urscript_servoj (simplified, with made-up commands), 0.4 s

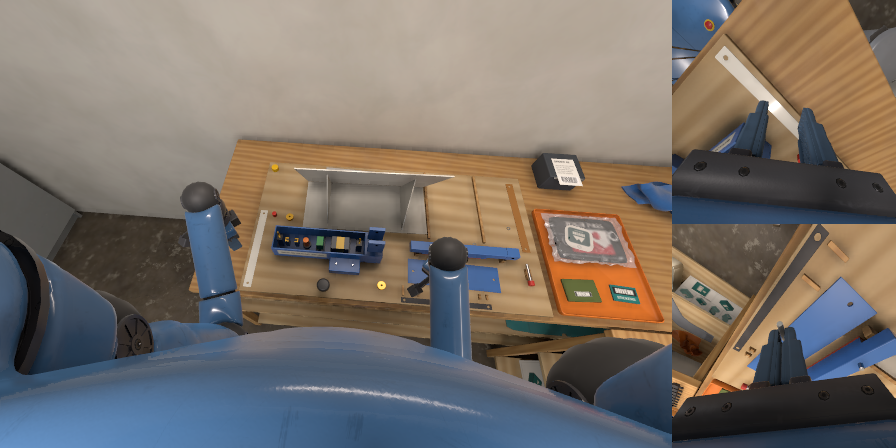R joints -2 -17 122 -16 -105 41, 330 -265 905, 1 -26 -97, 68 71 -18, 5. L joints 20 0 110 0 -110 -71, 407 335 917, 0 0 -100, 77 63 0, 36. Torso joints 765. Base. Camera 94 6 1671, 46 4 -89, 9 -100 0
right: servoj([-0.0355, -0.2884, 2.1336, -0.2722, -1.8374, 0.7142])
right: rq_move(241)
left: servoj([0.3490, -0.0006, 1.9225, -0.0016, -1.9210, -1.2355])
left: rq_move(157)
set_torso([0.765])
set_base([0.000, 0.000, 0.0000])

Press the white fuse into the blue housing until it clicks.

right: servoj([-0.2694, -0.2381, 2.1502, -0.0722, -1.9253, 0.4573])
right: rq_move(254)
set_base([0.000, 0.000, -0.0003])
